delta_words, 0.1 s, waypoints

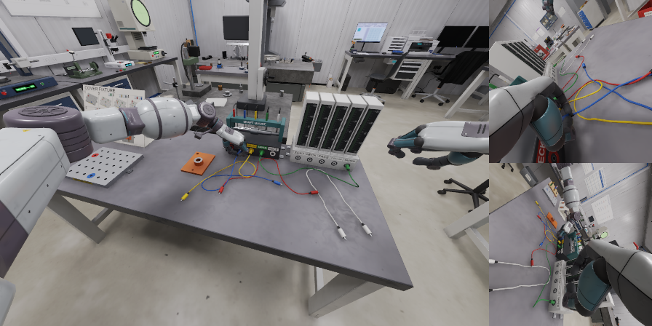R 431 272 337, 12 85 51, -85 -18 50, 9, tips 24 37 133, 26 79 135, 8 54 93. L -29 503 647, 19 97 13, -95 15 28, 0, tips 23 -45 132, 28 -71 135, 9 -55 79. Base. Camera 535, 0 65 76, 100 0 0

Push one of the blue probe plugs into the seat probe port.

R right 1 tipaway 0 open 1t500500501i500500501m500500500 L right 4 down 8 away 10 tipaway 1 open 1t507480490i504520487m500499499 B500500500
